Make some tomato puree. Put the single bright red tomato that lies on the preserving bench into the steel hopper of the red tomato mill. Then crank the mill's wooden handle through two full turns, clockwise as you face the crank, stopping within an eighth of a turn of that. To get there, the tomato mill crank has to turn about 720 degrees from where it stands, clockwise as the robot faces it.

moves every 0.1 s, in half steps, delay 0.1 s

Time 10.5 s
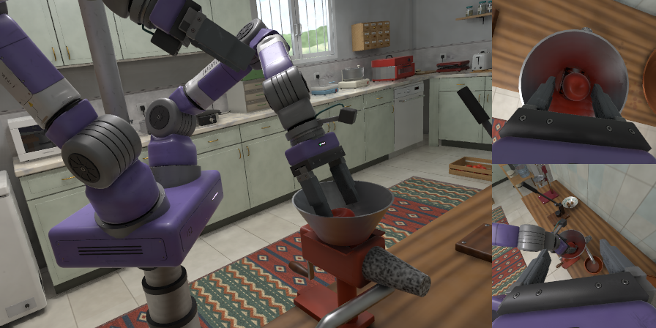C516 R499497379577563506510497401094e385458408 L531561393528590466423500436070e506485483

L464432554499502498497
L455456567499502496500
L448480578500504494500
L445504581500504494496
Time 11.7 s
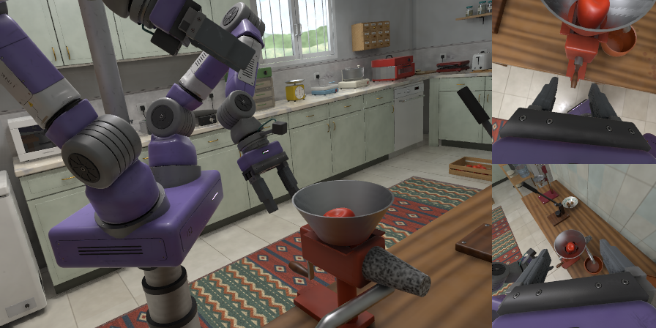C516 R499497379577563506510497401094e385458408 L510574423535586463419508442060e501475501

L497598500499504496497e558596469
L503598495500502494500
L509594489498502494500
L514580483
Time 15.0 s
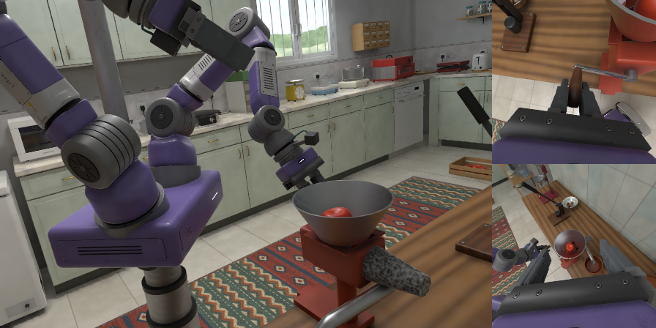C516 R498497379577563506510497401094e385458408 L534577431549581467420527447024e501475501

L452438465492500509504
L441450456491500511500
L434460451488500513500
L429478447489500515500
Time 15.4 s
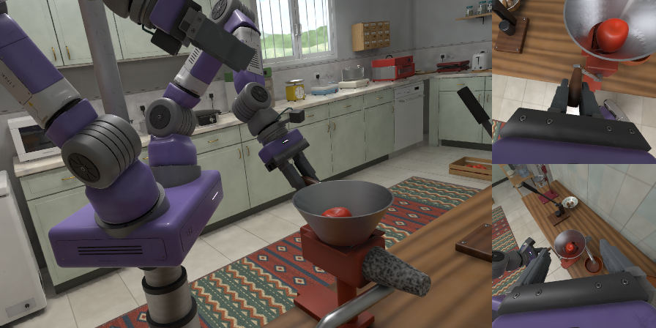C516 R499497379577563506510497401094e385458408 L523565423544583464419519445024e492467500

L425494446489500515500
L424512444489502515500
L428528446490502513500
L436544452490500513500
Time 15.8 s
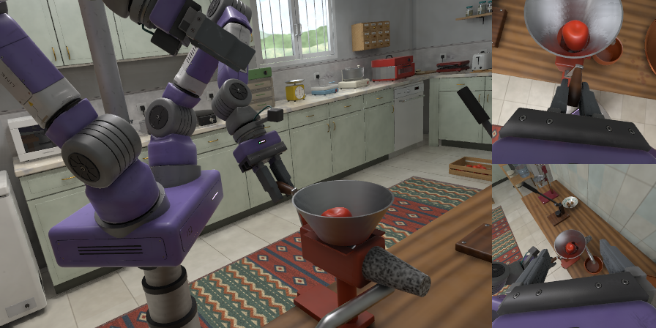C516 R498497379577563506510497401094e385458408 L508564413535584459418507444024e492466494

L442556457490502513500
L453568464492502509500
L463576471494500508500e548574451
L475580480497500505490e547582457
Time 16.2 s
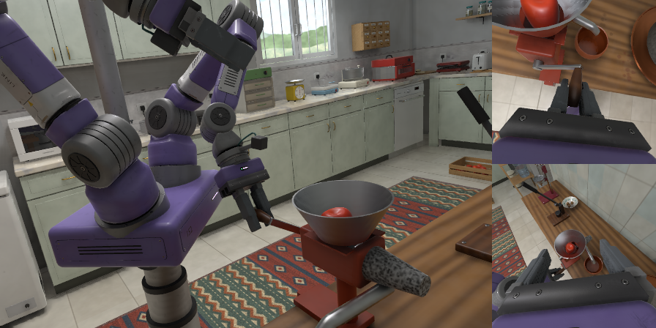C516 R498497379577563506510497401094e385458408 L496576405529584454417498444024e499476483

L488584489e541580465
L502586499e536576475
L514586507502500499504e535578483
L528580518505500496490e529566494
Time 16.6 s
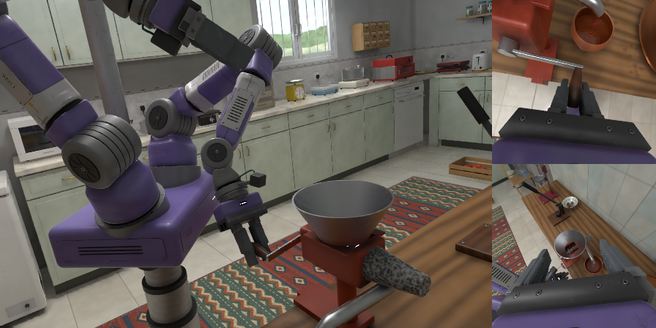C516 R498497379577563506510497401094e385458408 L494594403528584453417496444024e508492475

L539576527505502496493
L551566535505500493504
L560554543508500491500
L568540550509500489500
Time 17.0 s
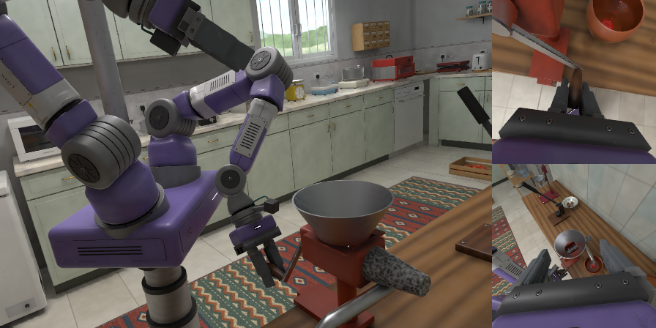C516 R498497379577563506510497401094e385458408 L502609408532583455417502444024e513505475

L575526554512500490500
L578508555511500488500
L577492553511500488500
L574476553509498489504
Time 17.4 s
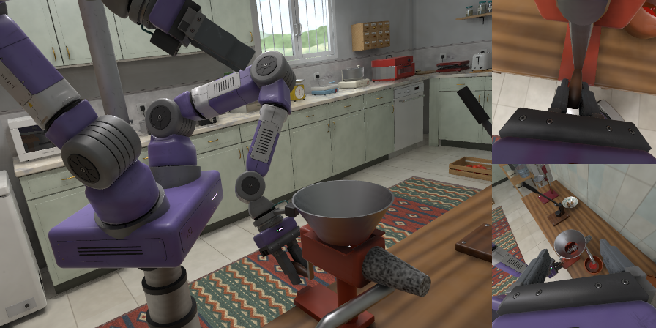C516 R498497379577563506510497401094e385458408 L517614418540583461418514445023e515506481

L571462550509498489504
L563446543508500491500
L554436538506500492500
L543426529505498493500
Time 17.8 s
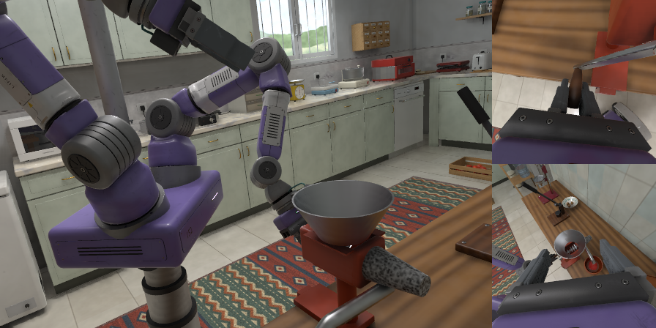C516 R498497379577563506510497401094e385458408 L531606428547581466419524446024e513496488

L532420522505498496500
L519414513
L507414505500500500500e441422511
L494414492497500503500e437426506
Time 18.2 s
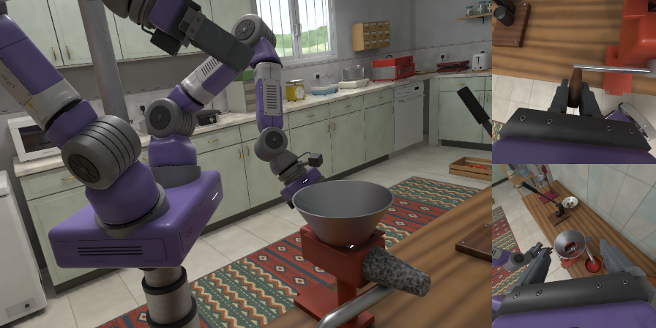C516 R498497379577563506510497401094e385458408 L536589432550581469420529447024e504480493

L483416486495498504500
L469422476495500507500
L457430468494500508500
L447438459491500508490
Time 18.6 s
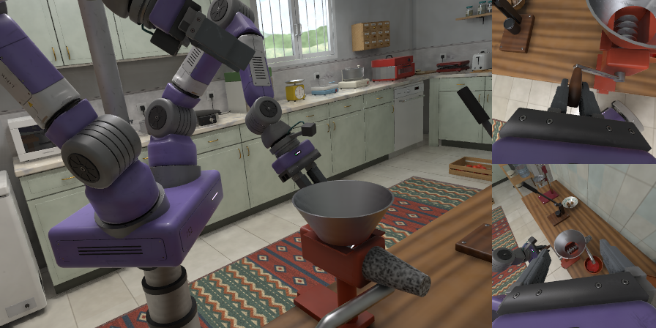C516 R499497379577563506510497401094e385458408 L531573429547582467419525446024e491466493

L437454454489500512504
L428470446490502513500
L422490443490502516490
L420510440487502516504
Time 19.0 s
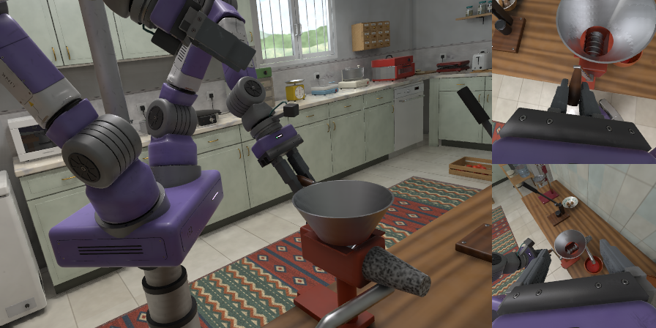C516 R499497380577563506510497401094e385458408 L519562421542583463418516445023e482460493

L422528443489500515490
L429544447490500516494
L439554452490502513500
L447564459492502512500
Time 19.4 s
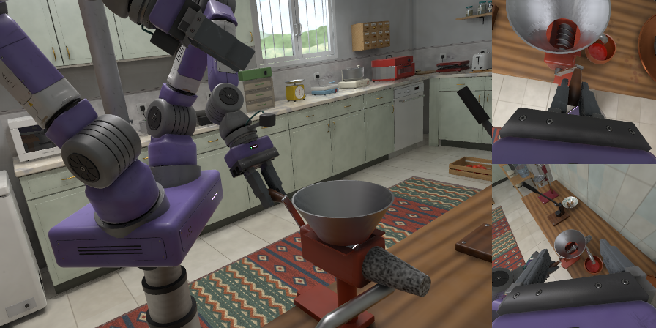C516 R498497379577563506510497401094e385458408 L503566410534584457418504444023e483462485

L455572465493500511500
L467578473494500508500
L476584481495502507504
L491588492
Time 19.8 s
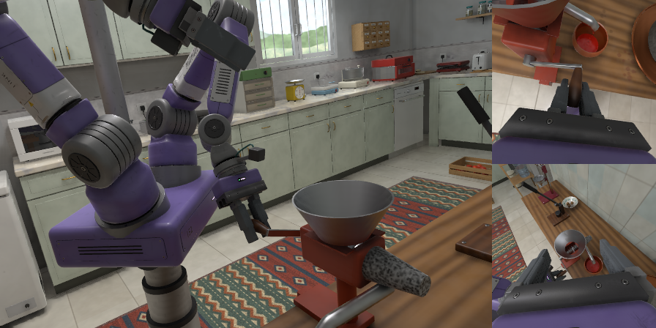C516 R499497379577563506510497401094e385458408 L494582404529584453417497444024e493474475

L504588502501500502490
L518584511503500497504
L530578519505500493500
L543572529506500495500
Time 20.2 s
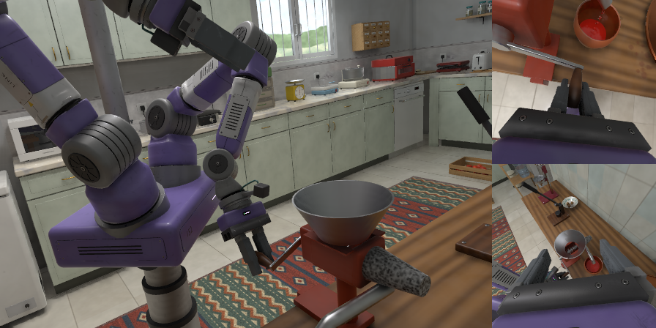C516 R498497379577563506510497401094e385458408 L495599404529583453417497444024e504490469

L552564537508500494500
L560550543509500492500
L560530543508500491490
L554514538506500492500
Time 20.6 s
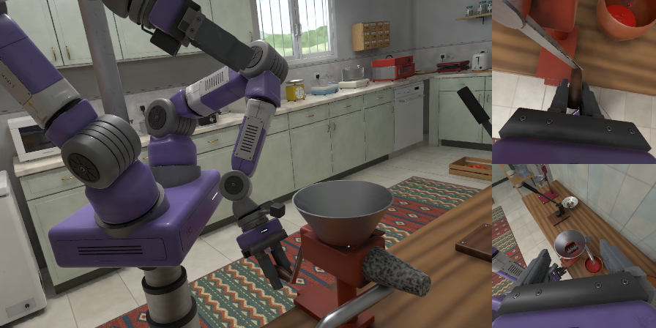C516 R498497379577563506510497401094e385458408 L506612411535583457417506444024e509500470

L543504532505500493504
L527498519
L511496509
hold
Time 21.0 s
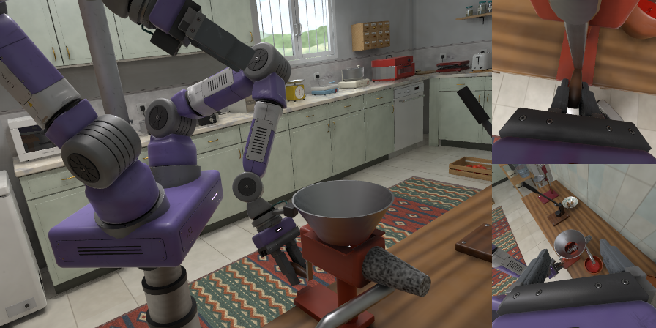C516 R498497379577563506510497401094e385458408 L514614417539583460418512445024e511501473

hold
hold
L501496502
hold
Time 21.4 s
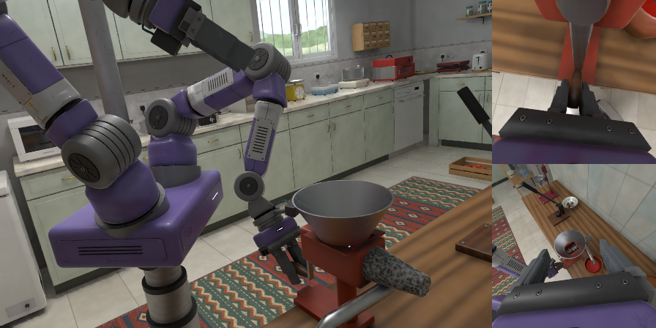C516 R499497379577563506510497401094e385458408 L515614417539583460418512445024e511501474

hold
L501496502500500500540
L500494503500500500540
L500494503500500500540
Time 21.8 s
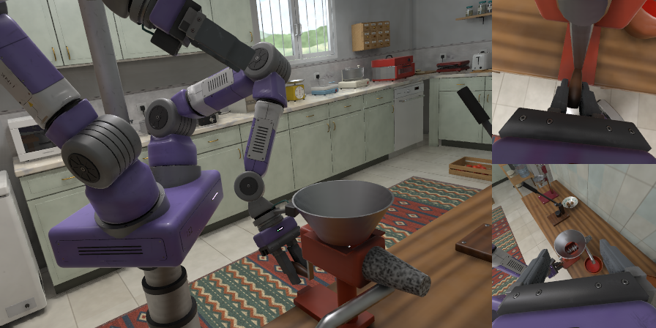C516 R499497379577563506510497401094e385458408 L515614417539583460418512445024e511501474

L498494501500500500540
L497500500501500502540
L498500501501500502540
L492488509501500502500
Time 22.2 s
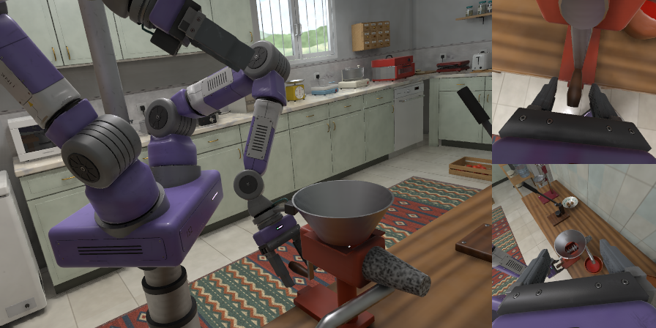C516 R498497379577563506510497401094e385458408 L515613417539583460418512445068e511500474

L481474521504498505500
L470456533507498505500
L463442542510498505500
L459438545511498507500
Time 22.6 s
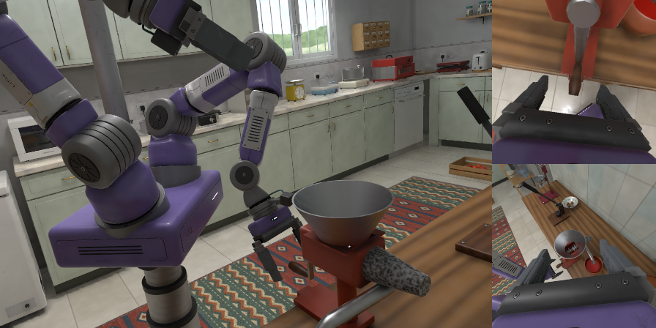C516 R499497379577563506510497401094e385458408 L511607422537585463418512444094e508493476

L461440544511500507500e447418518
L470454536508500506500
L478470524507498505500
L489486512
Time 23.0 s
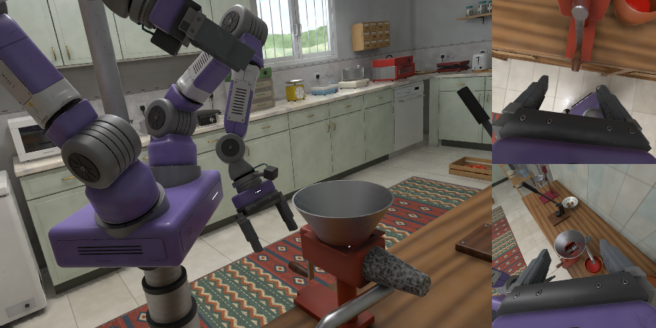C516 R498497379577563506510497401094e385458408 L503595431533589469417512445094e499476481

hold
hold
hold
hold
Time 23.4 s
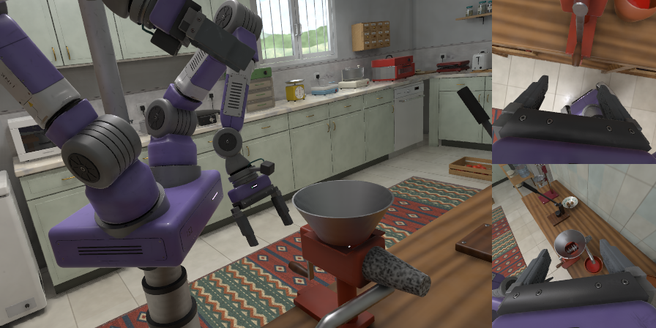C516 R499497379577563506510497401094e385458408 L501593433533590471418512444094e496474481

L500498500
hold
hold
hold
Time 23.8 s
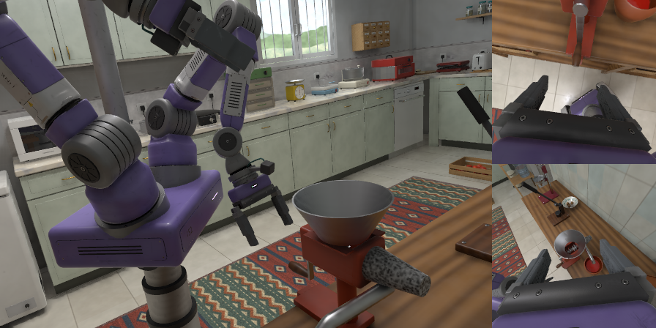C516 R498497379577563506510497401094e385458408 L501593433533590471418512444094e496473481

hold
hold
hold
hold
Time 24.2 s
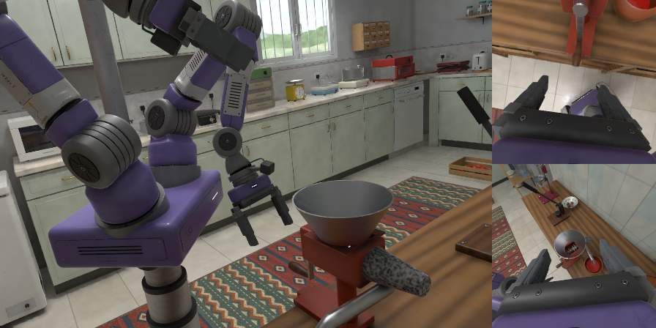C516 R498497379577563506510497401094e385458408 L501593433533590471418512444094e496473481

hold
hold
hold
hold
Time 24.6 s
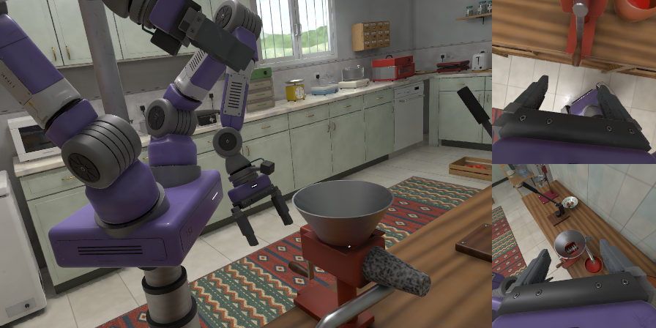C516 R498497379577563506510497401094e385458408 L501593433533590471418512444094e496473481

done
